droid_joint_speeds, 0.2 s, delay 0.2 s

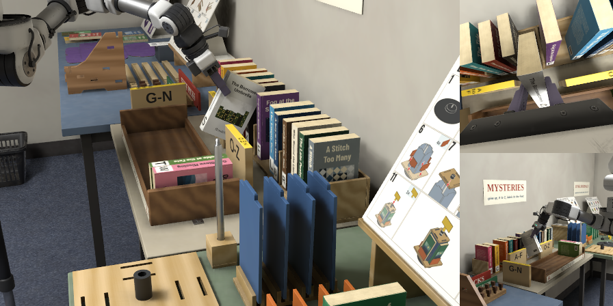R joints -63 109 89 121 102 66 -63, 769 8 192, 52 0 -85, -2 -100 -1, 34. Torso joints 619. Base. Camera 355 -1510 630, 25 89 -37, 96 -28 -2

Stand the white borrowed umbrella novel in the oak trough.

[0.23, 0.10, -0.15, -0.26, -0.81, 0.51, 0.13, 0.77, 0.000, 0.000, 0.000, 0.00]
